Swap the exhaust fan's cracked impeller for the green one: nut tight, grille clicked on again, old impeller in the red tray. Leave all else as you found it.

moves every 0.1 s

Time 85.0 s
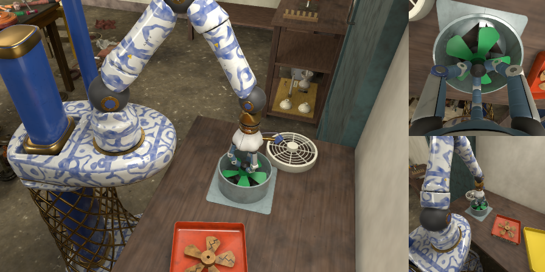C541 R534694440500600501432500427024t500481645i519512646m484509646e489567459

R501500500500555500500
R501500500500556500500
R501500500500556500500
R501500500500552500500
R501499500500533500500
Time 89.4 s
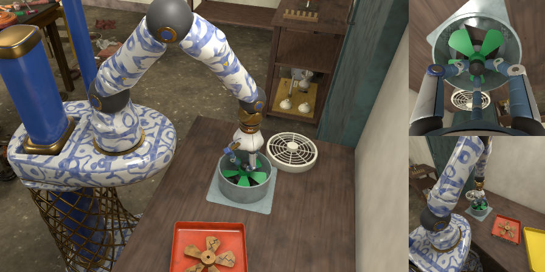C541 R534693440500600500466500594033t500476646i522513646m480513646e484569421

R500500499500445500500
R499500499500445500500e497510476
R499499500499445499500t500499501i501500501m498501501
R500499500499445499500t500498501
R500500500499448500500m498501501
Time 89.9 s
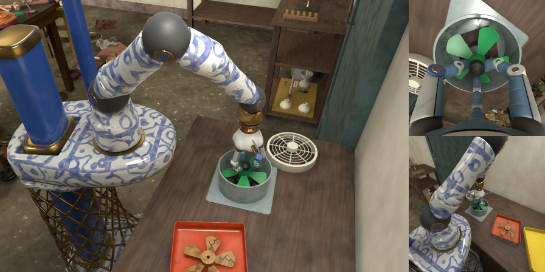C541 R534693440500600500402500519035t500475646i523513646m479513646e483574410

R500500499500467500500
Rt500499500m499500500
hold
hold
Rt500503500i497499500m503498500
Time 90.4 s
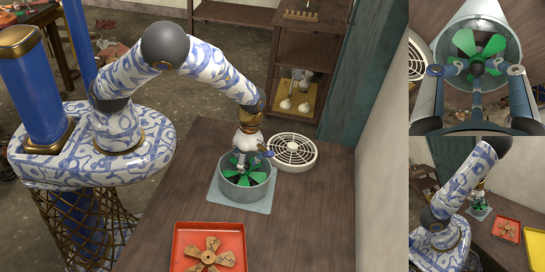C541 R534693439500600500400500490037t500474646i523513647m477513647e483576407

Rt500505500i495498500m505497500
R500500500500501500500i495497500
Rt500505500i495497500m505497500
R500501500500502500500t500502500i497498499m503498499
R499501500500504500500t500506497i491495495m509494495
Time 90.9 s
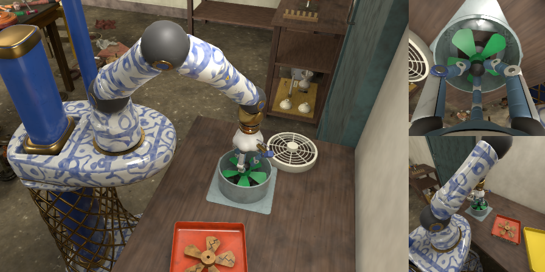C541 R534693439500600500400500493028t500478647i519511647m481511647e483576407

R499501500500509500500t500511495i485491492m515491492
R500500501500527500500t500513494i483491491m516490491
R500500501501545500500i484492492m516491492
R500500500501554500500
R500499500501556501500
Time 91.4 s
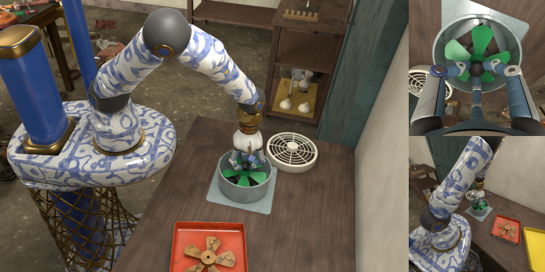C541 R534694439501600500413500549026t500479646i518510646m482510646e483572414

R500499500501556501500i485491492
R500500500501555501500
R500500500500555501500
R500500500500555501500
R500500501500555500500
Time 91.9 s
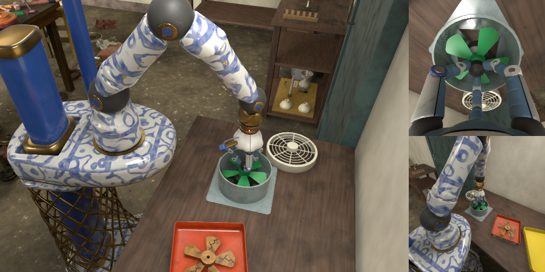C541 R534694439500600500508500600026t500479646i518510646m482510646e485568424

R500500500501556500500
R500500500501556500500
R500500500501555501500
R500500501501555501500
R500500501500555500500
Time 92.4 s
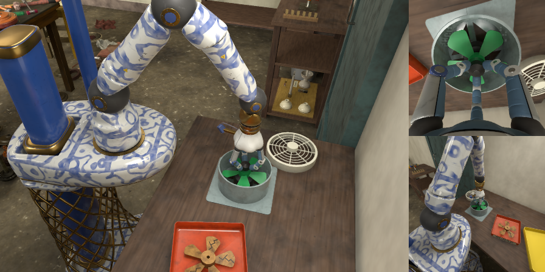C541 R534694439500600501585500553025t500479646i518510646m482510646e486566434

R500500501500555500500
R500500500501555500500
R500500500501556500500
R500501501500556500500
R500501501500555500500
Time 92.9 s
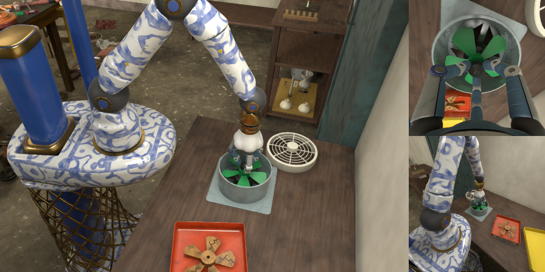C541 R534694439500600500583500445025t500479646i517511646m482510646e487566443

R500501500501555500500
R500501501501555500500
R500501501500555500500
R500501501500555500500
R500500500500555500500
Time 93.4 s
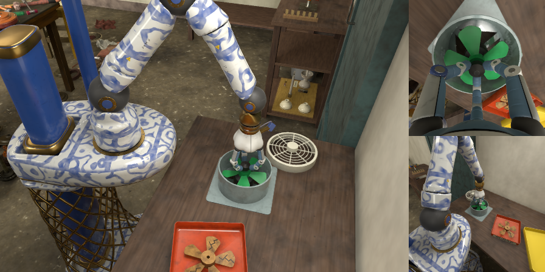C541 R534694440500600500506500400025t500479646i518511646m482510646e488566452

R500501500500556500500
R500501501500556500500
R500501500500555500500
R500501500500555500500
R500501500500555500500
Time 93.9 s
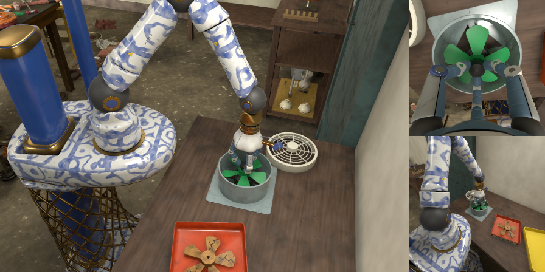C541 R535694440500600500417500444025t500479646i518511646m482511646e489568462

R500501500500555500500
R500501500500555500500
R500500500500552500500
R500500500500533500500
hold
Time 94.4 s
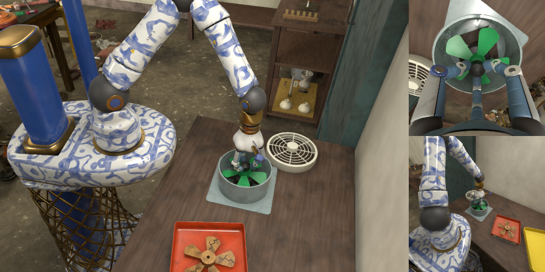C541 R535694440500600501405500532025t500479646i518511646m483511646e490572471

hold
hold
Rt500506498i493495497m508495497
R500501500500498500500t500501500i499500500m501500500
R500501500500495500500t500499500i501500500m499501500
R500501500500490500500t500498500i501500500m499501500
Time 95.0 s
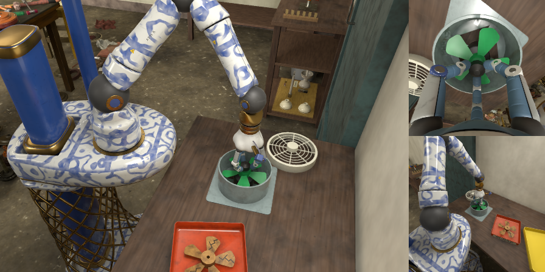C541 R535694440500600501404500530027t500478646i519512647m482511647e490572471

R500500500499473500500t500498500i502500500m499501500
R500500500499455500500t500497500i502501500m498501500
R500500500500446500500i502501500
R500500500500445501500m498501500
R500499500500445500500t500499500m498501500
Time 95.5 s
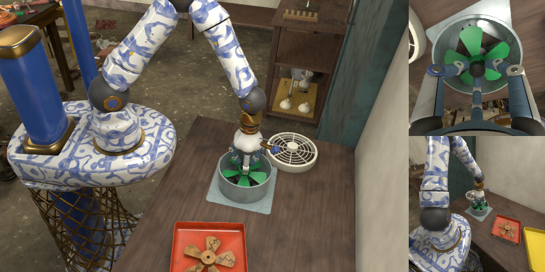C541 R535694440500600500412500453034t500475646i522513647m479513647e489569464

R500499500500444500500i501500500m498501500
R500500499500444500500t500499500
R500500500500445500500i501500500
R500500500500445500500
R500499500500445500500
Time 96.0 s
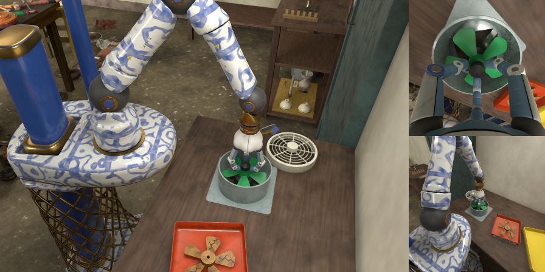C541 R535694440500600500486500401037t500474646i523513647m477514647e488567454

R500499500500445500500
R500500500500444500500
R500500500499444500500
R500500500499445500500
R500500500500445500500
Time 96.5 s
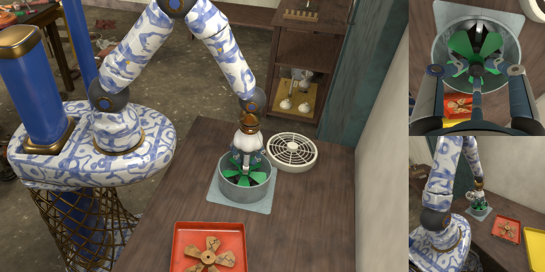C541 R535694440500600500584499446037t500473646i523513647m477514647e487566445

R500500500500445500500
R500500500500445500500
R500499500500445500500
R500499500499445500500
R500500500499444500500
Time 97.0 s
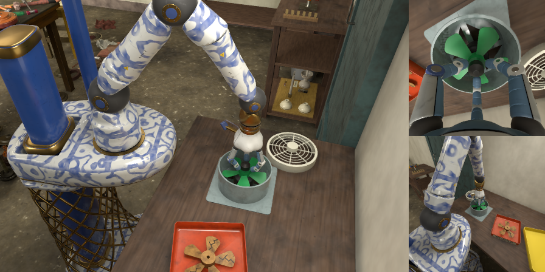C541 R535694440501600500590500544037t500473646i523513647m477514647e486566436

R500500500500444500500
R500500500500445500500
R500500500499445500500
R500500500499445500500
R500500500500445500500
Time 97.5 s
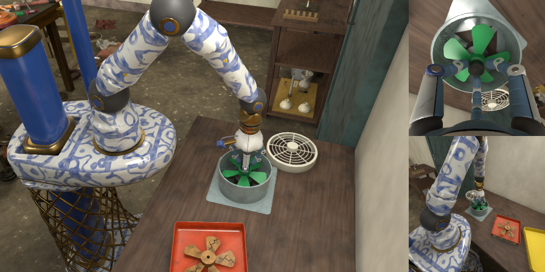C541 R535694440500600500507500600037t500473646i523513647m477514647e486568427

R499499500500445499500
R499499500500445499500
R500500500499445500500
R501500500499445500500
R500500500499444499500
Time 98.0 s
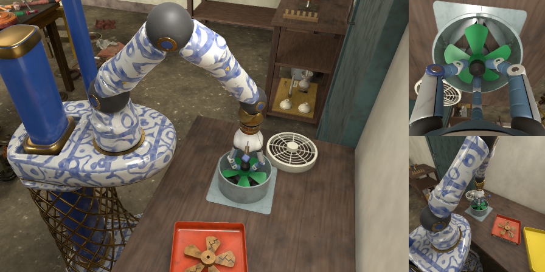C541 R534694440500600500424500565037t500473646i523513647m477514647e484572417

R499500500500444499500
R499500499500449500500
R500500499500468500500
hold
hold
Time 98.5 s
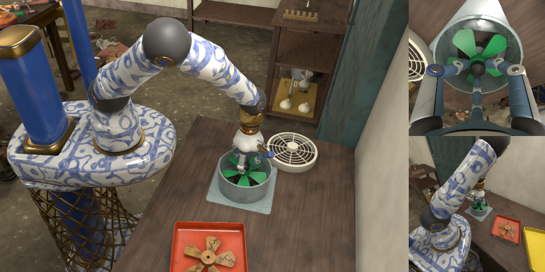C541 R534694439500600500400500490037t500473646i523513647m477514647e483575409

R500500500500500500500
hold
Rt500502500i497498500m503498500
R499499500500501500500t500505500i495497500m505497500
hold
R499500500500502500500t500505500i495497500m505497500
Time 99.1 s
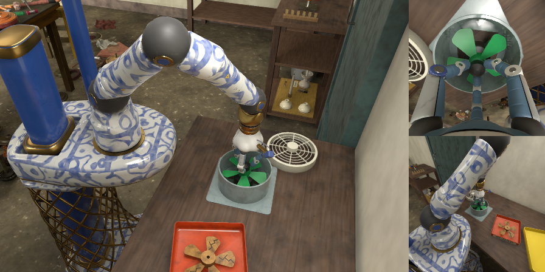C541 R534694439500600500400500491030t500477647i520511647m481511647e483575409

R500500500500502500500t500501500i497499499m502498499
R500500500500504500500t500505498i491496496m508495496
R500500500500509500500t500510495i485492492m514492492
R500500500500527500500t500513494i482490491m517490491
R500500500501545500500t500508496i488494494m512493494
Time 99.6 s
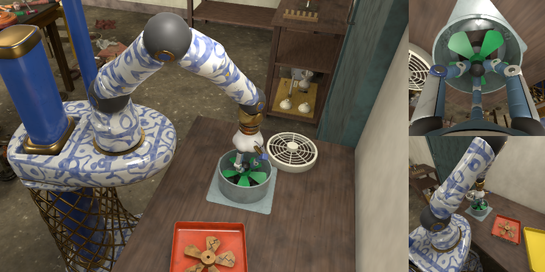C541 R534694439501600500402500521026t500479646i519510647m482511646e484574412

R500500500501554501500t500508497i487493494
R500500500501555501500t500510496i486493493m514492493
R500500500500555501500t500511495i484492492m515491492
R500500500500555501500t500512495m516490492
R500500500501556500500
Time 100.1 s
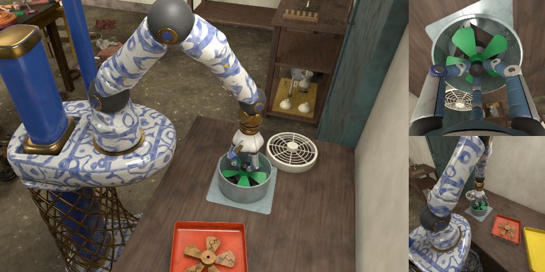C541 R534694439500600500457500590026t500479646i518510646m482510646e485569422

R500499500501556500500
R500500501501555501500
R500500501501555501500
R500500501500555501500
R500500500500556500500
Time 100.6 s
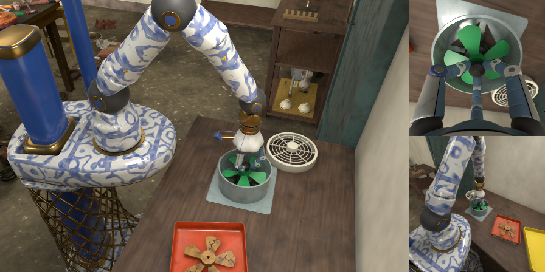C541 R534694439500600500556500583026t500479646i518510646m482510646e486567432

R500500501501556500500
R500500501501555500500
R500501501501555500500
R500501501501555500500
R500501501501555500500
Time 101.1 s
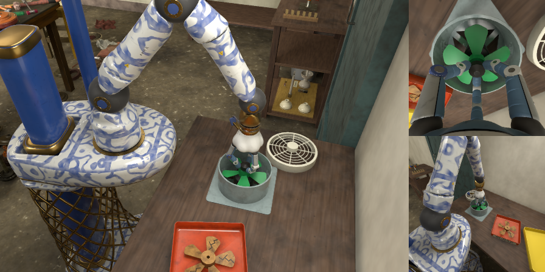C541 R534694439500600500599500483026t500479646i518510646m482510646e487566441

R500501501500555500500
R500501500500555500500
R500501500500556500500i485490491m516491491
R500500500500556500500
R500500500500555499500
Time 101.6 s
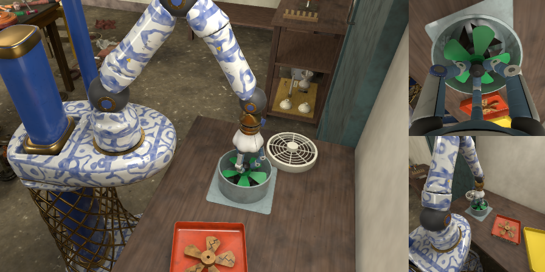C541 R534694440500600500536500407025t500479646i519510646m483511646e488566451

R501501501500555499500
R501501501500555500500
R501501500500555500500
R500501500500555500500
R500501500500556500500
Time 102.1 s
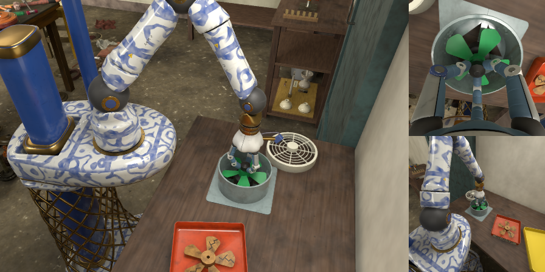C541 R534695440500600501438501422025t500479645i519510646m483511646e489568460

R500501500500556500500i483492492m515490492
R500500500499555500500
R500501500499555500500
R500501500500555500500
R500501500500552500500
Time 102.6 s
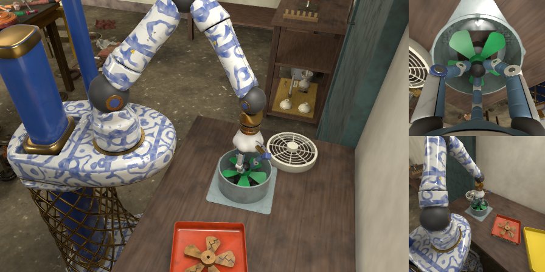C541 R535695440501600501401500513025t500479645i519510646m483511646e490572470

R500501500500533500500
hold
hold
hold
Rt500505498i491495496m507495496
R500500500500498501500t500501500i499500500m500500501
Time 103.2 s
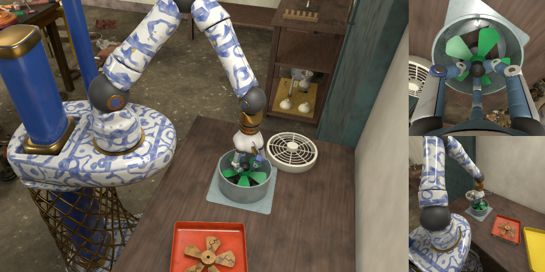C541 R535695440501600500405501532026t500479645i519510646m483511646e491573473

R500500500500495501500t500499500i501500500m499500500
R500501500500490500500t500499500i501501500m499501500
R499501500500473500500t500498499i501501499m499501499
R499500500500455500500t500497500i502501500m498502500
R500499499500446500500i502501500m498501500
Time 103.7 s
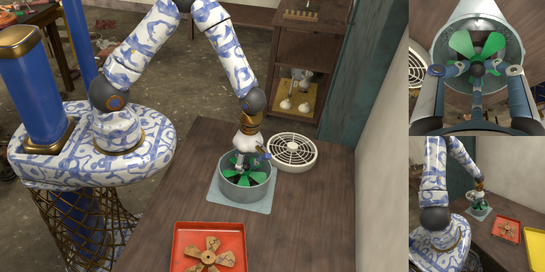C541 R535695440500600500400500492031t500476645i521512646m480512646e490571470

R500499499500444500500t500499500i502501500m498501500
R500499500500444500500t500499500m498501500
R500500500500445500500t500499501m498501500
R500500500499445500500m498500500
R500500500499445500500t500499501
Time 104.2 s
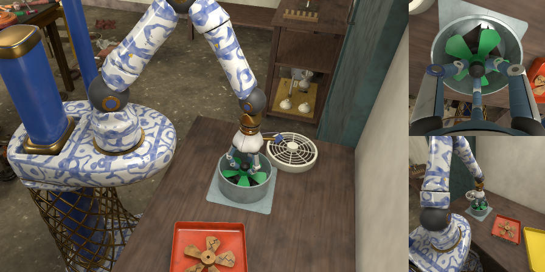C541 R535695440500600500456500410036t500474646i523513646m478514646e489568460

R500499500500445500500
R500499500500444500500
R500500500500444500500
R500500500500445500500
R500499499500445501500
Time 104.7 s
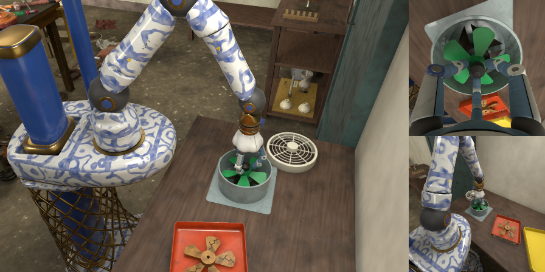C541 R535695440501600500555500416037t500474647i523513646m477513646e488566450

R500499499499445501500
R500500500500445500500
R500500501500445500500
R500500500500445500500
R500500500500444500500
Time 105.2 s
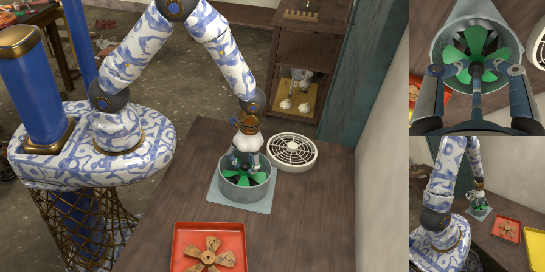C541 R535695440500600500600500494037t500474647i523513646m477513646e487566441

R500500500500444500500
R499499500499445500500
R500499500499445499500
R500500500500445500500
R500500499500445500500
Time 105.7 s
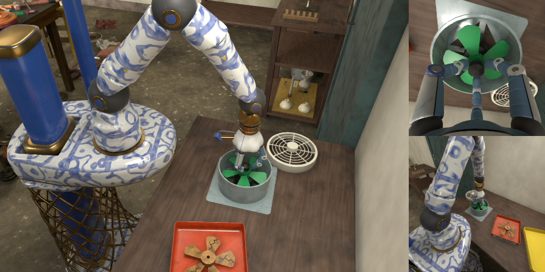C541 R534695440500600500547500588037t500474647i523513646m477513646e486567432

R500499499500445500500
R499499500499445500500
R500500500499445499500
R500500500500445499500
R499500500500445500500
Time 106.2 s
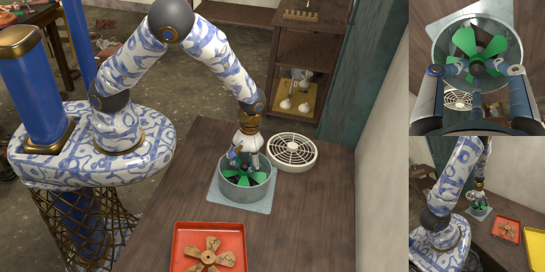C541 R534694439500600500457500590037t500474647i523513646m477513646e485570422

R500500500499444500500
R500500500499444499500
R500499500500445499500
R499499500500449500500
R500500500499468500500
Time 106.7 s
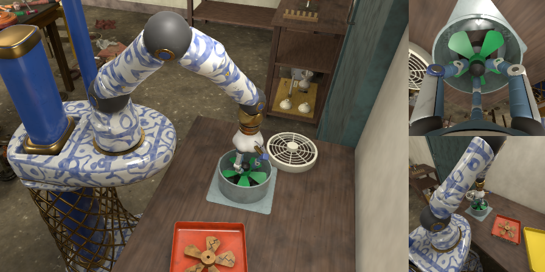C541 R534694439500600500400500501037t500474647i523513646m477513646e484574411

R500500500500488500500
R500500500
hold
hold
hold
Rt500505500i496498500m504498500
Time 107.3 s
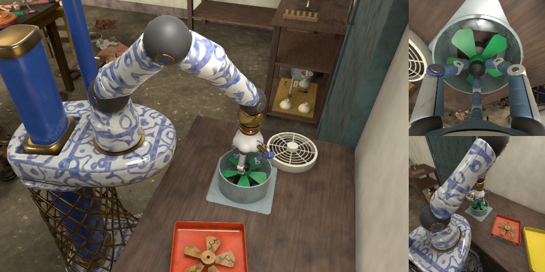C541 R534694439500600501400500490037t500474647i523513646m477513646e484575410

R500500500500501500500
Rt500505500i496498500
R500499500500502500500t500505500i496498500m504498500
R499500500500503500500t500501500i500499500m501499500
R499502500500505500500t500508496i490494495m510494495
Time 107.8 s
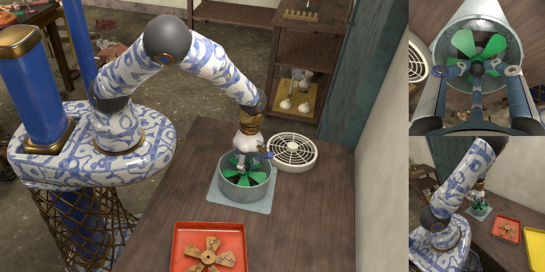C541 R534694439500600501400500493028t500479648i520511647m480512647e484575410

R500503500500517500500t500516492i480489489m519489489
R500503500500537500500t500522488i474486483m525485484
R500502500500550500500i475486484
R500502500501555501500i476486485
R500502500501556501500m523485486
